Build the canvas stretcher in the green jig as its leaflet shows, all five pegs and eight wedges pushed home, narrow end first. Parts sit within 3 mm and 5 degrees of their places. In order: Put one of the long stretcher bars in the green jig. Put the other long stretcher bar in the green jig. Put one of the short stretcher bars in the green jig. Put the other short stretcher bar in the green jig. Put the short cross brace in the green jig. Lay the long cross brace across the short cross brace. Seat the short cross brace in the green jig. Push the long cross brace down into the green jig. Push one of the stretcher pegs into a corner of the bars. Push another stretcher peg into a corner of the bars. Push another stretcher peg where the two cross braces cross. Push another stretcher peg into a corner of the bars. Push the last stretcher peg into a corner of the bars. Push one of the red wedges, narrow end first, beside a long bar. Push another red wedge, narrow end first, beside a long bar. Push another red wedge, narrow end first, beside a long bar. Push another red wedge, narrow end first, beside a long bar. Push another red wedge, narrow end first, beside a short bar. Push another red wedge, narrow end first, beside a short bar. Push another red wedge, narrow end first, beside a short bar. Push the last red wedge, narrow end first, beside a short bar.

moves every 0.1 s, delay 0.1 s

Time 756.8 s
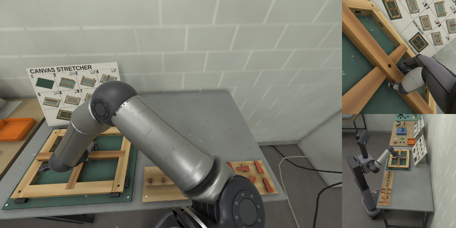C548 R410640317492600500488499599023t513520604i516556605m504556606r490555601e472546300 E457548

hold
hold
R501501500
R501497500
R501495500
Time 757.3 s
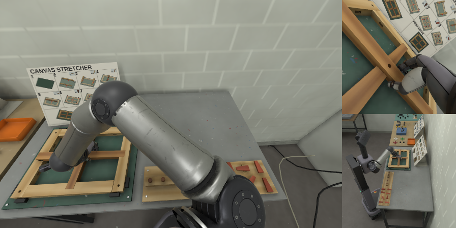C548 R410640317492600500487499599023t513520604i516556605m504556605r490555602e472545300 E457548

R501493500501500500500
R501491500503500499500
R500489500506500497500
R499487501509500495500e495498491
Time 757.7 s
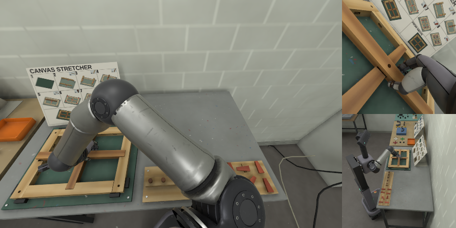C548 R410638317494600502487497599024t513520604i516556605m504556605r490555602e472544299 E457548

R498486502511500494500
R498487502510500495500
R498489502509501496500
R499492502506501497500
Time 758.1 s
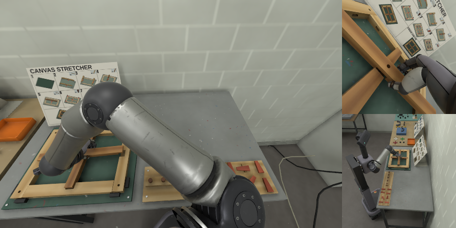C548 R410634317500599513487487598024t512519604i516556605m504556605r490555602e470544296 E457548

hold
hold
hold
hold
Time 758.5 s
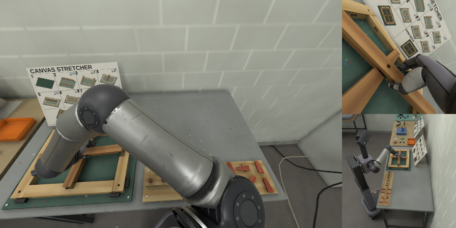C548 R410633318502599515487485598024t512520604i516556605m504556606r490556602e469544294 E457548

R500500503502501502500
R501503504503501504500
R501505505504502505500
R501506506504502505500
R501505506
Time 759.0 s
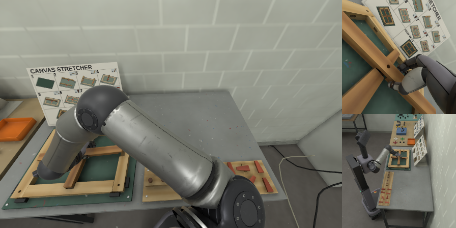C548 R410635318498598517489483598024t512519604i516555605m504555605r490555602e469544294 E457548

R500504506
hold
hold
R499501505
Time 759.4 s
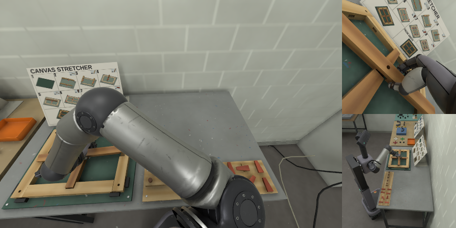C548 R410636318497598518489482598024t511518604i516554605m504555605r490555602e468545294 E457548

hold
R499501504501501501500
R499503505501501502500
R500504505i501481492e501504505
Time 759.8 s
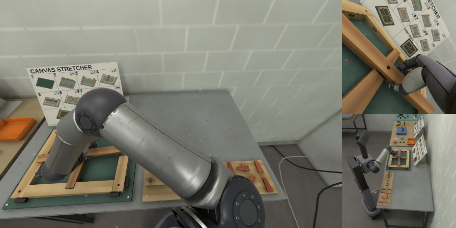C548 R410636318496598518490481598024t510518604i516554605m504555605r490555602e468545294 E457548

R500505505501500503500e502506509
R500505504e503506510
R500506504500500503500e502507509
R500506503e501506506
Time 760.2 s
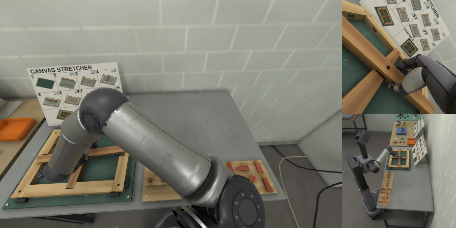C548 R409637319494598519490481598024t510518604i520554605m504555605r490556602e468546296 E457548

R499506501t507540482m499491496e500505504
R499506500
R500506498
R500506497
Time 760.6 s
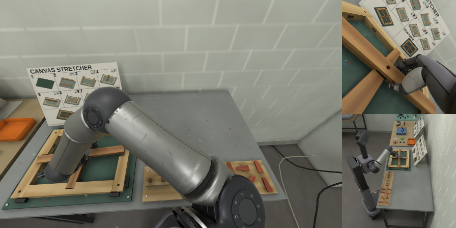C548 R409637318492598519490480598024t511519604i520554605m503555605r490556602e469547297 E457548

R500506496499500500500t508540481
R500507497495500500500
R499508498490500500500
R499508499489500499500t508539482i497479492m501488496
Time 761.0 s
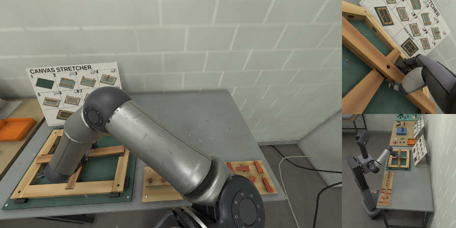C548 R409637318492598516491484598023t511520604i520556605m503557605r490557602e469547298 E457548

R499509500490500499500
R499509500492500499500
R499510500493500500500t508538482i496478491m500488495
R499512500
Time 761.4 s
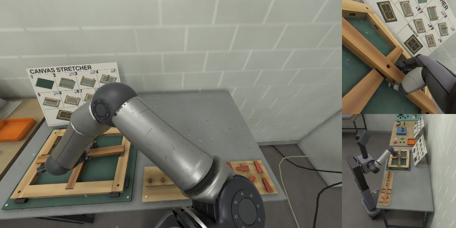C548 R409638318493600506490493599024t512520604i518556605m504557605r490558602e471547301 E457548

R499514500
Ri503479492
R500512499498501499500t506538483i504478492r500494498
hold
